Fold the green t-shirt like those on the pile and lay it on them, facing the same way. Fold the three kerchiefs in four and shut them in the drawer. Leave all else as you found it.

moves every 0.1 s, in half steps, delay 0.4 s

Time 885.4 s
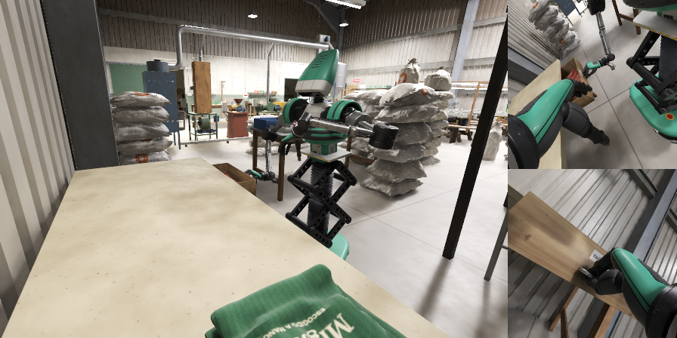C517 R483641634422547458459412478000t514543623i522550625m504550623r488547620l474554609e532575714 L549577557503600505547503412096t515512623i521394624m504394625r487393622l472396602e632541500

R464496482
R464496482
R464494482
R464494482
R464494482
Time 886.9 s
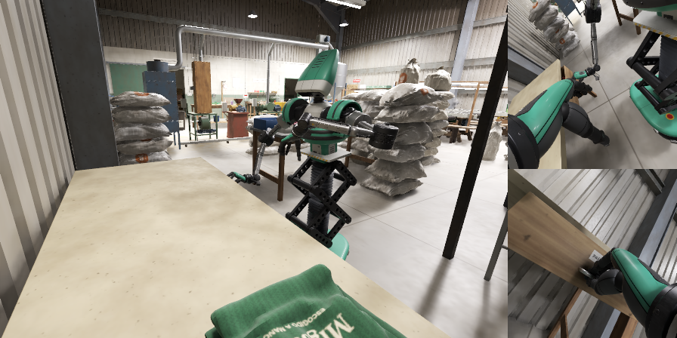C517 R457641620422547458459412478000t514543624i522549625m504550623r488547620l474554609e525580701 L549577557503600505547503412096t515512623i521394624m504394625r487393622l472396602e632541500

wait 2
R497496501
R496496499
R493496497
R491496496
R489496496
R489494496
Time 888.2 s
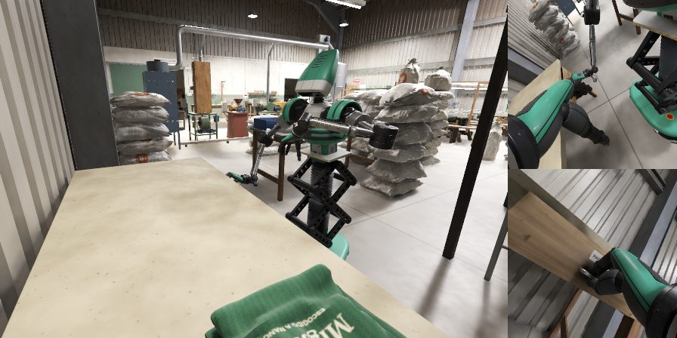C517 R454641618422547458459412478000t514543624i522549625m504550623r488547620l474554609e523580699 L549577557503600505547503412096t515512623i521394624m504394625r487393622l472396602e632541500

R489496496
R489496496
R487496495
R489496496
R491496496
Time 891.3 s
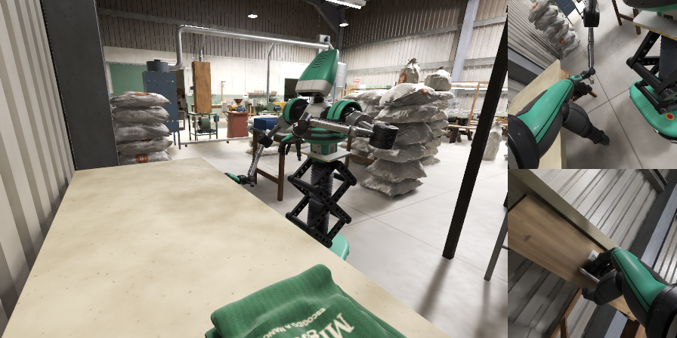C517 R449641616422547458459412478037t515520624i520571623m504571623r488576621l473576609e523581695 L549577558503600505547503412096t515512623i521394624m504394625r487393622l472396602e632541500

R497496497i501511502m500509503
R500494500
R504494501m499506502
R509494504i501507501m499504501
R515492506i501504501m499501501
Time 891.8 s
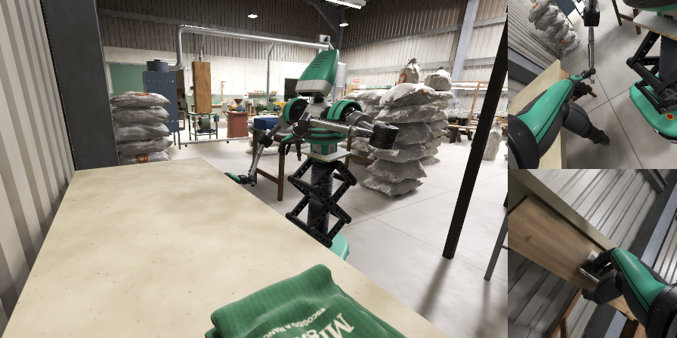C517 R450641616422547458459412478041t515520624i520576624m504577625r488574622l473576609e523581696 L549576558503600505547503412096t515512623i521394624m504394625r487393622l472396602e632541500

R520492510i501500500m500496499e497488518
R523492513i500492499m500492498
R525490514i499490499
R525488514m500495499
R524488511
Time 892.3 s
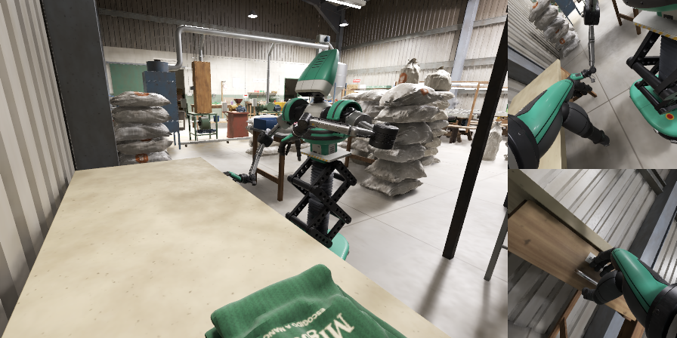C517 R452638617422547458459412478048t515520624i522584627m503582627r488574622l473576609e523579699 L549577557503600505547503412096t515512623i521394624m504394625r487393622l472396602e632541500

R524488511
R522488510
R517488511
R514490508
R511492506
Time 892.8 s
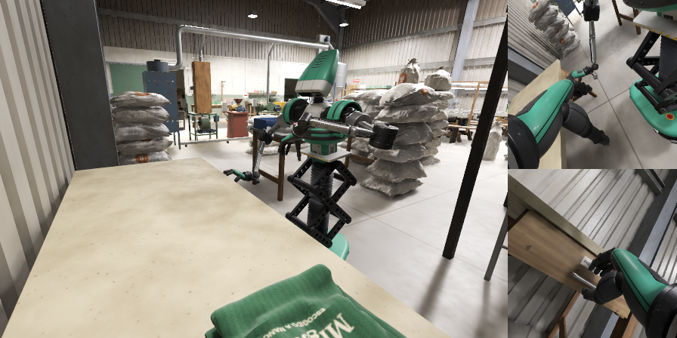C517 R459636621422547458459412478039t515520624i521574626m504573625r488574622l473576609e524576705 L549577557503600505547503412096t515512623i521394624m504394625r487393622l472396602e632541500

hold
hold
hold
R509494504t500494500i500505500m500506500r500505500l500505500
R518488509t500489500i500511500m500511500r500511500l500509500
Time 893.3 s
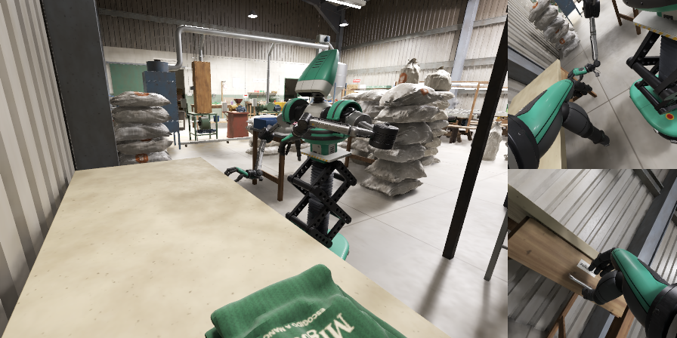C517 R463633623422547458459412478038t515520624i521574626m504573625r488574622l473576609e525574708 L549577557503600505547503412096t515512623i521394624m504394625r487393622l472396602e632541500

R525484514t500484500i500515500m500516500r500514500l500512500
R532480517t500483500i500517500m500517500r500517500l500513498
R537476521t500482500i500517500m500518500r500515499l500513496
R541474522t500483498i500513499m500517500r500514500l499513494
R541474522i500509498r500509500l499511495
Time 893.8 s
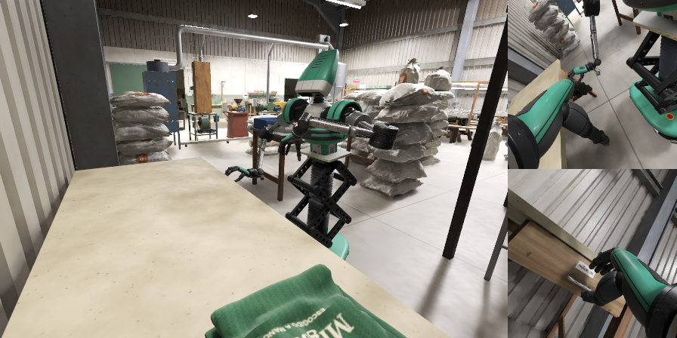C517 R466631625422547458459412478059t515510625i521584626m504584625r488584622l473586610e526573711 L549577557503600505547503412096t515512623i521394624m504394625r487393622l472396602e632541500

R541474522r500507500
R543472523r500504500
R541472522
R537474521e502474518
R533478519i500504499e501476513
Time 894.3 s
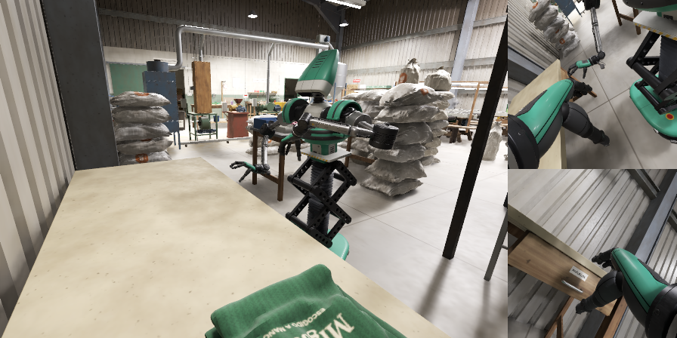C517 R477624631422547458458412478096t515488623i521601626m503606626r488604622l472603603e528566719 L549577557503600505547503412096t515512623i521394624m504394625r487393622l472396602e632541500

R527484514
R522488510
hold
hold
R500498500
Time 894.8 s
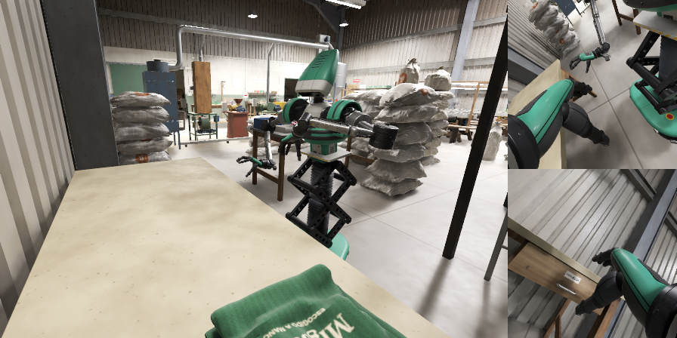C517 R486618636422547458459412478096t515488623i521604625m503606626r487607622l472605602e530560724 L549576557503600505547503412096t515512623i521394624m504394625r487393622l472396602e632541500

R500498500
hold
hold
hold
hold
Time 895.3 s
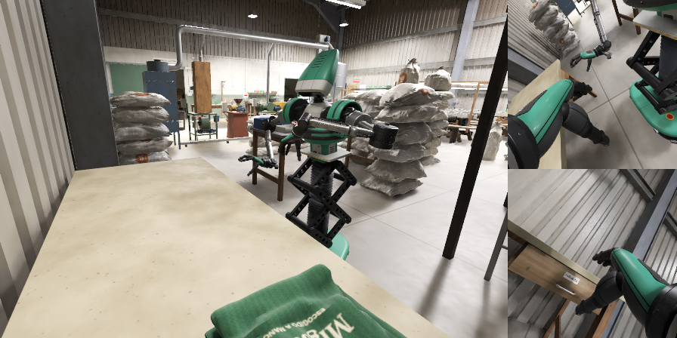C517 R488617637422547458459412478096t515488623i521605624m503606626r487607622l472605602e530559725 L549577557503600505547503412096t515512623i521394624m504394625r487393622l472396602e632541500

hold
hold
hold
hold
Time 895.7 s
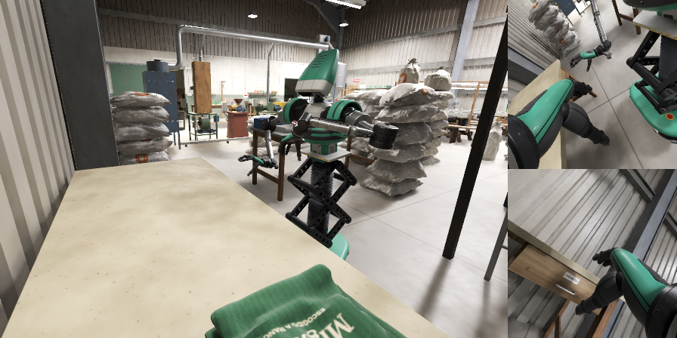C517 R488617637422547458459412478096t515488623i521605624m503606626r487607622l472605602e530559725 L549577557503600505547503412096t515512623i521394624m504394625r487393622l472396602e632541500

hold
hold
hold
hold
hold
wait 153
done
